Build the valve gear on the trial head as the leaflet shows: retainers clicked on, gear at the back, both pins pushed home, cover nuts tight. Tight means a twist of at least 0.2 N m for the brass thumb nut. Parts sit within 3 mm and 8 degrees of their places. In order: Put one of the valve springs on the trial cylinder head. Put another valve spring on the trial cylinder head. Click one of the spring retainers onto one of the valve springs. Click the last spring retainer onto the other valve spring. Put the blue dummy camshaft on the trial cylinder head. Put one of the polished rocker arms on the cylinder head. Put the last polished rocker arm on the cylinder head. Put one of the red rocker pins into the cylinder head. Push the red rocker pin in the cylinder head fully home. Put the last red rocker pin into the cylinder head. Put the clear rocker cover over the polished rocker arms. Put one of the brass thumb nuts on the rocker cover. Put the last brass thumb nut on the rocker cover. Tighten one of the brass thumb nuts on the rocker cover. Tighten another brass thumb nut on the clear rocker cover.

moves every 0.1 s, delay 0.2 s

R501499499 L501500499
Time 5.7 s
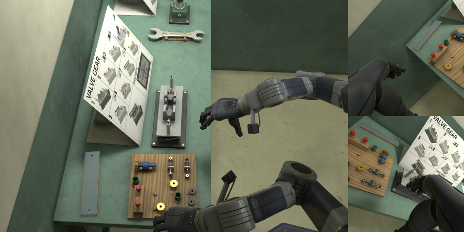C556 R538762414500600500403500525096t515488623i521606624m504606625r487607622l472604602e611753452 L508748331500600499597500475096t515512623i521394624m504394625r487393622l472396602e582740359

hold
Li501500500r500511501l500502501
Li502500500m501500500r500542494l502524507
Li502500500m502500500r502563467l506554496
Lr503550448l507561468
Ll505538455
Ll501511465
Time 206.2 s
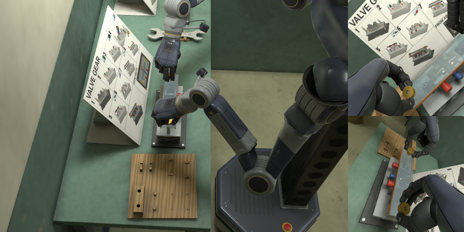C556 R498770476501600501459501409017t516530623i524562624m506564624r490540563l479539557e555713561 L496770427500600500593500462018t514471624i523437625m506438624r490459561l479460555e566764374

R499499500500538500500t501527490m500485494r500500497l501501498e507546487 L501499502501539500500t502488497i499504499r500499497l500499498
R499499501500539500500t503537482i498485494m499480490l501501498e500539482 L501500502501539500500t503476492i499511497m500507497
R499500501501539501500r500501497l500501498 L501500501501539500500t504463483i498517493m500513493r500499499
R499500502501539500500t503538482i497483494m499479490l500500498 L502499501501539500500t505460481i498519493m500514493r500499499l500499499
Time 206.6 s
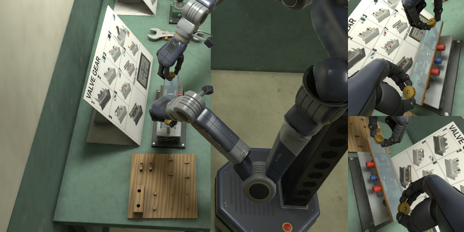C556 R498769476501600500416500446018t516530624i523562624m506563625r490540559l479540554e558729557 L496770427500600500556500417020t515472624i523436625m506438624r490459558l478459553e560758367

R500499502500539500500i497484495l500501498 L502499502501539500500t505460481i497520492m499516493
R500499502501539500500t503537483i497485495m498480491r499501499e476509472 L502499502500539500500m499517492
R501500503501538500500t502535485i497487495m498481492l500501499 L502499502500538500500t505462482i496519493m499516493r500499499l500500499
R501500503501538500500t502532487i497489496m498483493r500502499 L502499501500538500500t504465485i496517494m500514494
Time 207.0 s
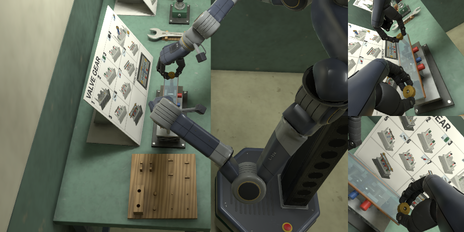C556 R498769476500600499400500503017t516530624i524560624m507563625r490541557l479541552e551735546 L496770427500600500500500400017t515470624i525438625m506439624r490458557l478458552e549750366

R501500503501538499500t501529489i498490496m499484493e478506464 L503499501500538501500t504468487i497515495m500512495e472475509
R502500503501535499500t501527490i498490497m501486494e480501469 L503499501500534500500t503471489i497514495m500511495e474471505
R503500502501530499500t500526491i498492497m500487494e473475483 L502499501500530500500t503474490i498513495m500510495e476468502
R503500502501525499500t500518495i499495498m499491497e469453494 L502499501500526500500t502482494i498509497m500507497e480469503
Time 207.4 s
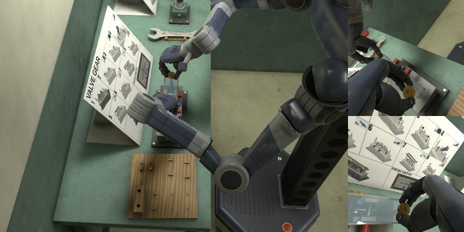C556 R497769476500600499418500557017t516529624i524560624m506562625r490543556l478542551e542738531 L496770427500600500445500417017t514470624i524437625m506438624r490457556l478458551e538738368

R503500503501517500500t500505499i500498499m499497499e480464496 L502499501500516500500t500494499i500503500m500502500e487479502
R503500503500508500500t500499500i501500500m500501500 L502499500500506500500t500501500i500499500m500499500
R503500502500502499500t500498500i500502500m500502500 L502499500t500502500i500498500m500498500
Rt500498500i500503500m500503500 Lt500503500i500497500m500497500
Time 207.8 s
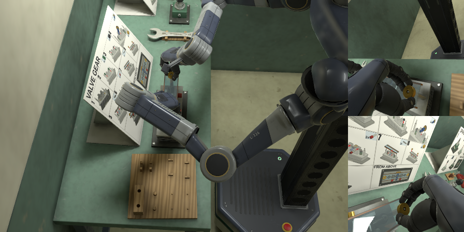C556 R497769476499600500440499580020t516527625i524561625m506563625r490543556l478542551e533725529 L496770427500600501422501438020t515472624i524436626m506438625r490457556l478458551e532729368

Rt499497499i499504500m500504500r500500501 Lt500504500i500496500m500496500r500500501
Ri499505500m500504500r500499502l500499501 Lm500496501r500500503l500501501
R501500500500496500500t499499500r500498506l501498505e498490504 L501500500500496500500t500501500r500501504l501502505
R500500500500481500500t499501501r500499504l500498504e500477518 L501500500500482500500m501498500r500502506l501501504e509506487
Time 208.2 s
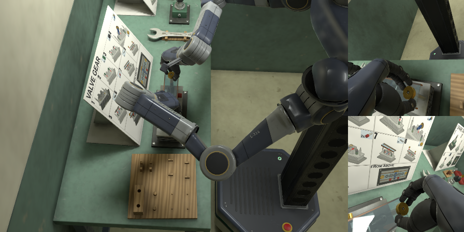C556 R498769477500600500441499581027t516524624i524565625m506567625r490543556l478542551e534725529 L496770427501600500421501438028t515476624i524433625m506434625r490457556l478458551e532730369

R501499500500466500500i500501501r500497504l501498504 L501499500500467501500r500501504l501501506
R502499499500460500500r500498504l501498503e515482535 L501499500500460500500t501499500r499500503
R502499499500460500500t500506500i500497501m501495500r500499505l500500504 L501499501500460500500t501494500i499505500m500505500r500501504l500501504
R501499500500460500500t500507500i500494500e523485536 L501499501500460500500t500492500m500510500
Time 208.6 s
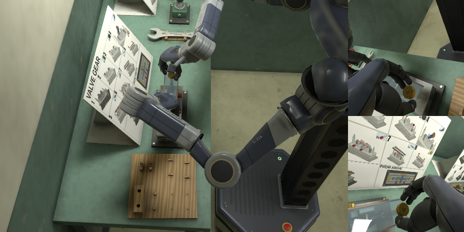C556 R497770477500600501417500555030t515524625i523569625m506569625r491540562l479539556e536716540 L496770427500600500447500415030t514476624i524432625m506432625r490459562l479460557e540735361

R501499500499464500500t500507500i500493500m500495500l500501502 L501499500500464500500t500495500i500505500m500504500
R501499500499480500500t499501500i500493500m500494500 L501499501500480500500t501501500i500505500m500502500
Rt500512496i499494498m500495498r500500499 L501500501500496500500t502489497i500505499m500505498
R500500500500502500500t502528489i498487495m499488494r500500498l500500498 L501500500500502500500t504471490i498511496m499513495r500500497l501500498
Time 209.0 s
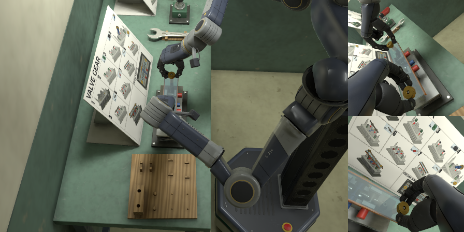C556 R498769476500600501400500507021t516528625i524565626m507565626r490540566l479539559e543712551 L496770427500600500497500400022t513473625i524436626m507437626r490460566l478461560e549742356

R501499500500505500500t504541480i497481491m499482490r500500497 L502499499500504500500t505464486i498513494m499515493
R501498500500510501500t504542479i497480491m499482490r500500497l501500497e493501493 L502499500500509500500t505467487i497514495r500500497l501500497
R500498501500514501500t505542478i497479491m499481490r500500497 L502499501500515500500t506466486i497517494m499515493r500500497l501500497
R500498501500516500500t505542478r500500497l501501497 L503499501500517500500t507463483i497519493m499517492
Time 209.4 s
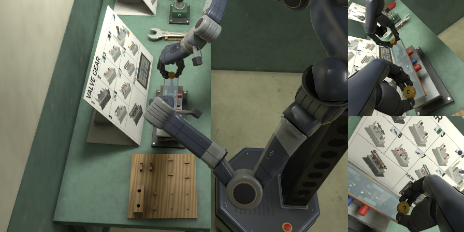C556 R498770476500600501400500507017t516530624i524563625m507563625r491540564l479539558e543712550 L495770427500600500496500400017t513470624i524437625m506439625r490460564l479461558e548741356

R500498501500516500500t506542478r500500497 L503499501500516500500t507459480i497522491m499519491r500500497l500500498
R500499501500516500500t506540480i495482493m499481491r500500497l500500498 L502499501500516500500t508458478m500519490r500500497l500500498e487489506
R500498501500517501500t507538481i495483493m499482491r499500497l500500498 L503499501500517500500t507459479m501517491l500500498
R500498501500517501500t507536483i495485494m499484492l500500498e490502486 L503499501500517500500t507461481i496521491m500515492r500499497l500499498
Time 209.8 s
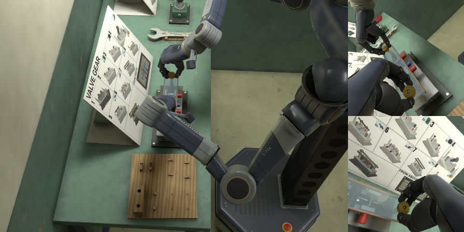C556 R498770476500600500405500530016t514531624i526561625m506563625r491540560l479540555e539715544 L495770427500600500473500404016t513470624i525437625m504442624r491460560l479461555e543738359

R501499501500516500500t507535485m498485493r500501498l500501498 L504499499500516500500t507464484i495518493m496515493l500499498
R501498501500516500500t507534485i496486494 L504499499500516500500t507467486i495516494m497513494r499499498
R501499502500517500500t507533486i497486495l500501499 L503499500500517500500t507469488m500512495r499499499l500499499
R501499502501516500500r499502499l500501499 L503499500500517500500t507470488i497516494m501511495
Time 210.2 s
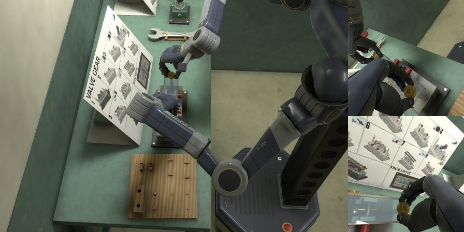C556 R498770476500600500413500550017t514530624i525562625m507563625r490540558l479540552e536716540 L495770428500600501453500412016t512470624i526438625m506440624r491459557l479460552e539735361

R501499502501516500500t506535484i497484494e491496486 L504499500499516500500t505471488r500498499l500499499
R501499502500517500500e490489488 L504499499499516500500t504471489m500510495
R501499502500515500500t504526490i497488496m500489495e491488488 L504499499500515499500t502479493i498511496m500507497r500499500
R501498502501509500500t501508498i499497499m500497499 L503499499500510499500t500494499i500503499m500502499r500501500
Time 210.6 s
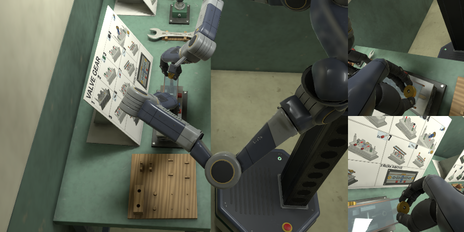C556 R498770476500600500431500572017t515530624i524562625m506562625r490542556l478542551e532717532 L495770428499600501431500428017t515470624i524437626m506441625r490458556l478459551e534731366

Rt501499500i500501500m500501500r500499500 Lt500501500i500499500m500499500l500500501
Rt501498500i500503500m500502500 Lt500502500i500498500m500498500r500501500
Rt501498500i500504500m500503500 L503499499499500500500t500503499i500497500m500496500
Rt501497500i500505500m500505500r500500501l500500501 Lt500503499i500496500m500495500r500500501
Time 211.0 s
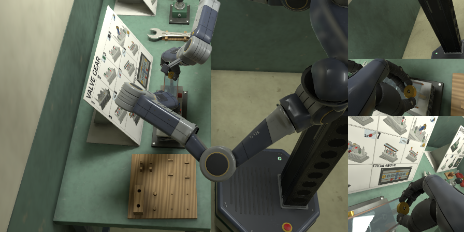C556 R498769476500600501439500579021t514527625i524563625m506564625r490541556l478542551e531715530 L496770428500600501423501436020t515473625i524435626m506440625r490458556l478459551e532730368

R501500500t500495499i500505500m500505500r500500503l500499501 Lt500504499i500496500m500491500r500501502l501502503
Rt500497499i500503500r500499503l501498505 Lt500503500m500494500r500501506l500501503
Rt500499500r500499506l500499503 Lt500501501r500501504l501501505
Rt500501500l501498504 Lt500499501
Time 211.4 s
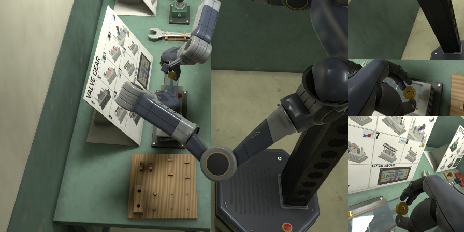C556 R498769477500600501439499579029t515524625i524569625m506568625r490541557l478541552e531715530 L496769428500600500423501436029t515476624i524431626m506434625r490459557l478459552e532730368

Rl501498503 Lr500500502l500500503
Rr500500502l501499503 Lt500499500m501500501l500500502
Ri499500500r500500502 Lr500500502
Rr500500502 Lr500500502
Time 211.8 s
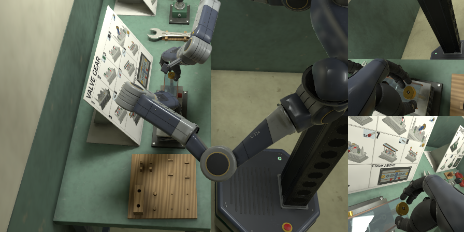C556 R498769477500600501439500579032t515523624i524570625m506570625r490540563l479539557e531715530 L496770428501600500423501436032t515477625i524430626m506430625r490460562l479460557e532730368

Rl500500501 Lr500500502l500500501
R501499500500495501500e500493504 L501500500500495500500t500499500i500501500m500501500r500500502
R500499500499477501500t500507499i500497499m500497499l500501500e504477518 L501500500500477500500e513509484
R500499500500459500500t499500500i500501500m500501500l500501501 L502499500500459501500l501501500
R502499500500451500500t500508498i500496499m500496499r500501499l500501499 L502499500500451500500
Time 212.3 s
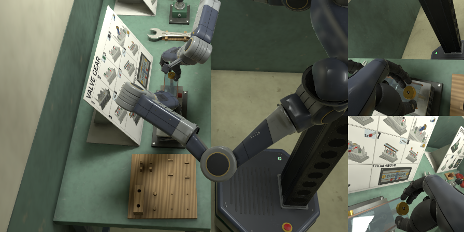C556 R497769476499600500433499574031t515523624i523570625m506570625r490540566l479539559e531710534 L496770428501600500428501430031t515476625i524430626m507431626r490460565l478460559e535731365

R502499501500450500500t501516496i499493499m500493498r500500497l500500497 L501499500500450500500t500494500i500506500m500506500e534524477
R501499501500450500500t503529490i499486496m500486495r500500497l501500497 L501499501500450500500
R499498501499455501500t504536483i498483494m499484493r500500497l501501498e530483533 L500499501500456500500t500494500i500506500m500506500
R499498500499474501500t502536483i498483494r500500497l501501498 L500499501501475500500t500500499i500506500m500506500
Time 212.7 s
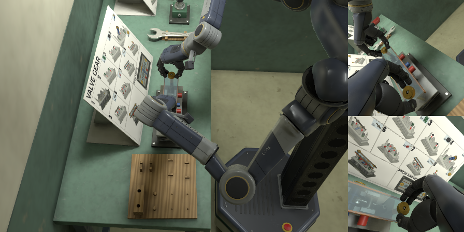C556 R498770476500600501400500509020t517530623i523565624m506565624r490540564l478539557e542703552 L496770427500600500494500400024t515473625i524434626m507434626r490460566l479461559e550742355

R499498500499494501500t501537482i498481494m499482493l500500498 L501500501500494500500t503481494i499508497m499508496r500500499l500500499
Ri498480493r500500497l500500498 L501500500500502499500t506464485i497515494m499515492r500500497l500500498
R498498500500504500500l500500498 L501500499500505500500t507463485l501500497
R499499501500510500500t501538481i496483493r500501497l500501498 L502499501500510500500t506467487m499512494r500500497
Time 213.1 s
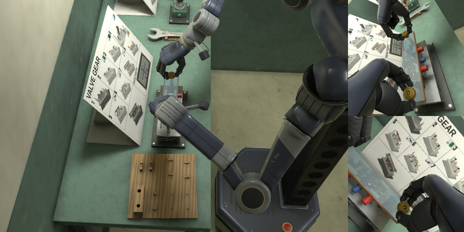C556 R498770476500600500402500478017t518532623i524564624m505563623r490540561l479540555e546700556 L496770428499600500525500403020t513474625i524439626m506439626r490460565l479461559e554745354

R499499501500515501500 L502499501500514500500r500500497l501499497
R499499501500516501500 L502499501500516500500t506464484i498517493m499514493
R499499502500517500500m501483491r500501499l500501498 L502499501500516500500t506461481i498520492m500515492r500500497l500500498
R499499503500517500500e489506487 L502499502500516500500t505460480i497522491m500516492r500500497l500500498
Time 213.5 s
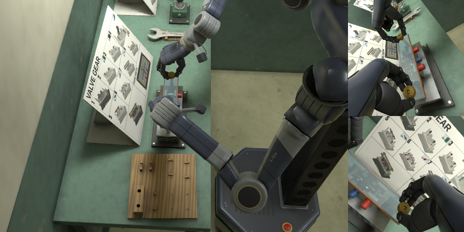C556 R498769476500600500400500491017t516531623i524562624m505563624r490541558l478541552e544702554 L495770427500600501512501401018t515471624i523437625m505439625r490460562l480461556e552743355

R499499503500517500500 L503499502500516500500t504458479i496522491m500517491l500500498
R499499503500517501500i498484494r499501499 L503499502500517500500r499499498l500499498e487489504
R500499503500517501500 L502499502500517500500t502459479
R500499503501518500500t508538480r500501499e488504484 L502499501500516500500
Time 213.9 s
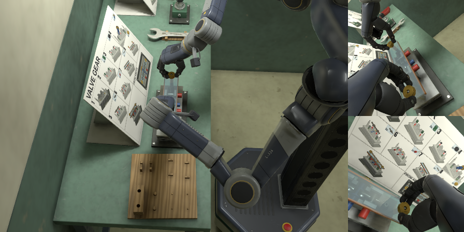C556 R498769476500600500402500518017t512531623i523562624m507564624r490542557l478542551e539706548 L496770427500600501485501401016t518470624i522436625m504440624r491460558l479460553e545739357

R499499503501518500500 L503499501500516500500t498460480m502514493r500499499l500499499
R500499504500517500500 L503499501500517500500t497462481
R500499504500517500500t510538480 L503499501499517500500
R500499504501518500500 L504499501499516500500t496463482i499522491m500514493r500498499
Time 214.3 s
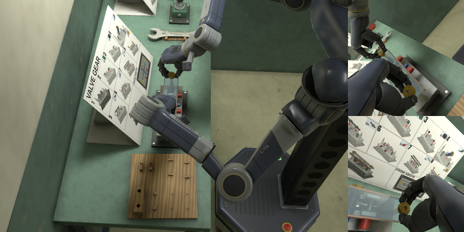C556 R498769476500600500408500539017t511531623i524561624m507565624r490543556l478542551e536708542 L495770427500600501464501407016t520469624i521436625m504441624r490459557l479459552e542736359

R500499504501516500500t508528489i497489496m498486494e493504487 L504499501499515500500t497473489i500516494m500510495r500499499
R501499504500510500500t502509498i499497499m499496499e496499493 L504499500500510500500t498492498i500505499m500503499r500501500
R501499504t500499500i500501500m500501500e499500498 Lt500501500i499499500m500499500
Rt500498500i500503500m501502500 Lt499502500i499497500m500497500
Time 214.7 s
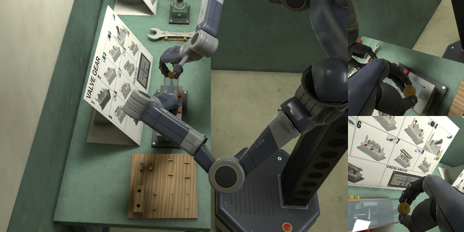C556 R497769476500600500420500560017t511530623i524561624m506565624r490543556l478542550e532710536 L495770428500600501442500419017t520470624i522436625m505441625r490458556l478459551e537733363

Rt500498499i500504500m501504500 L503499500t499502500i499496500m500496500
Rt500497499i500504500m501505500r500500501 Lt499503499i500495500m500495500r500500501l500500501
Rt502496500i500505501m500503500r500497503l500499501 Lt497504499i501496500m501493500r500500503l501502502
Rt503497501m499501501r500498506l501498505 Lt495503500i502499500r500501503l500502505
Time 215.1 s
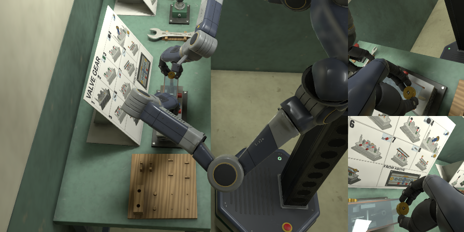C556 R498769477500600500421500562025t511526623i525565624m507568625r490543556l478542550e533711537 L496770428500600501440501420025t520474625i521432626m505437625r490459556l478459551e537733363

Rt503499501i499502501r500499504l501497505 Lt496501500r500501506l500501503
Rr500500506l501499506 Ll500500502
Lt499499500i501500500l501500502
Rr500500504l500500503 Lr500500502
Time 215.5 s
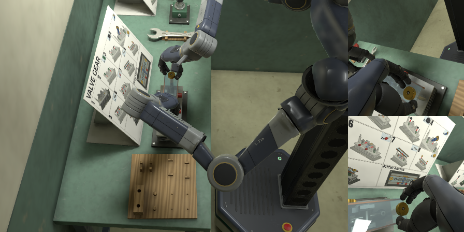C556 R497769477500600500421500562031t514523624i524569625m507570625r490540561l479539555e533711536 L496770428500600501440501420032t516477624i523430626m506430625r490460562l478461555e536733363

Lr500500502l500500502
R501499500500495501500m500499500l500500501 L501500500500495500500i500501500r500500502l500500503
R500499500500476501500t501505499i500497499m500497499 L500500500499476500500t500494499i500504499m500502499l500500502e514509487
R500499499500458500500t500503500i500496500m500495500 L501499500499457500500t500497501i500505500m500503501l500500502
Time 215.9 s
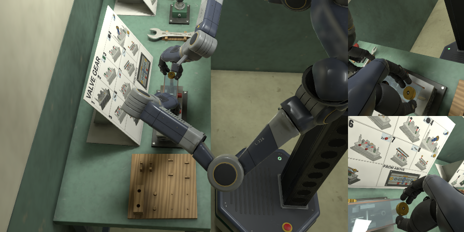C556 R497769476500600500421500561031t515524624i524569625m507569625r490540566l479539559e533710537 L496770428500600501441500419031t515477624i524430626m506430625r490460565l479461557e537733363

R502499499501451500500t500504501i500490500m500495500e527483539 L502499500500450500500t500490501i500505500m500510501
R502499500500454501500t500498500i500496500m500496500e528481535 L501499501501455500500i500504500
R501499501500474501500t500498500i500495500m500495500 L500499501501475500500t500501500i500505500
Rt500510498i499496499m500496499 L500499501500494500500t503486496i499505499m500505497l501500499
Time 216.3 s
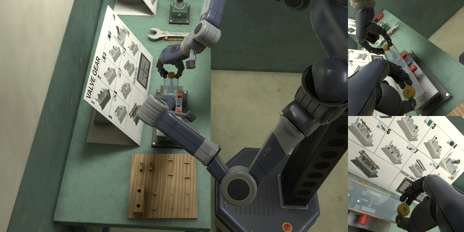C556 R497769476500600501400500504023t515526625i524563625m507564625r490540566l479539559e543703552 L496770427500600500500500400022t514472625i524435626m506436626r490460566l478461560e550742354

R501500500499501500500t502527492i498487496m499489495r500500498l500500498 L500500501500501500500t505470488i498511496m499512493r500499498l501500497
R501500500499504500500t504540483i497481492m499482491r500500497 L501500500500504500500t506463485i498513495m499513493r500500497
R501499500500509500500t505542480i496479491m499481490l501500497 L502499501500510500500t506460482i497516494m499515493l501500497
R501499500500514500500t506542479i496478490m499480489r500500497 L502499502500515500500t506457478i496520492m499518491r500500497l500500498
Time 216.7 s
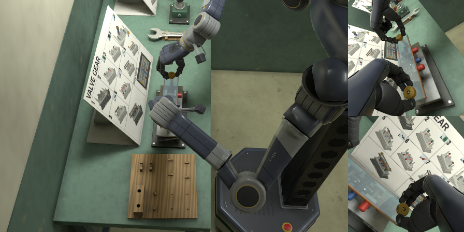C556 R497769476499600500400499492018t515528624i524561625m506562625r490540565l479539558e544703554 L495770427500600500512500401018t514471625i524437625m506439625r490460564l479461558e551743354

R501499500500516500500m497479489r500500497l501501498 L502499502500516500500r500500497l500500498
R501499500500516500500l500500498 L502499502500516500500m500516492r500500497l500500498e488489504
R501499499500516500500t508541480i494482492m494480490r500500497l500500498 L502499502500517500500t503459480r500500497l500499498
R501499500500516500500t509538483i494485494m494482491l500500498e489503486 L502499502500517500500t502461481i499520492m501513493l500499498
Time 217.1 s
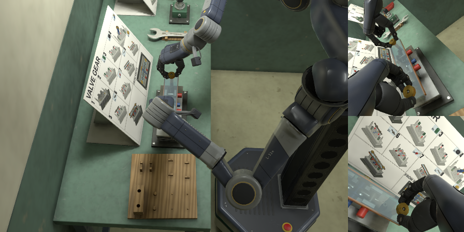C556 R497769476500600500401500513017t513528624i527558625m511562625r491540561l479540555e540706548 L495770427500600500492500400017t517470625i522437625m504441624r491460561l479461555e546739356

R502499500500516500500t511535485i495486494m494483492r500501497l500501498 L503498501500517500500t502463483m500512494r500499498l500499498
R502499501500516501500t513532487i496487495l500501498 L504499501500517500500t501465484i498519493m500510495r499499498l500499498
R502499502500516500500t515530488i496488495m497483492r499501498 L505499501500518500500t500466485
R502499502500516500500t515530489m498484493r499501499l500501499 L505498501500518500500t499467486m500509496r499499499l500499499
